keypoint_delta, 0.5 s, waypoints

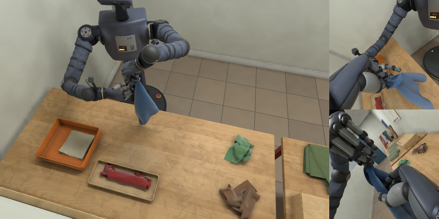R -180 839 682, 70 12 71, 71 1 -70, 5, tips 15 32 124, 15 61 126, 6 43 74, -10 40 66, -21 39 60. L -156 760 656, 0 100 0, 95 0 -30, 0, tips 12 -39 125, 21 -50 125, 5 -47 125, -12 -46 122, -28 -49 110. Base. Camera 1219, -1 85 53, 100 1 0

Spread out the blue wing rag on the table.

R500536503491500506487500514i500501499m500500501r500500501l500500500 L500500500t504482494i499511496m500503499r500500500l500499500 B500500500
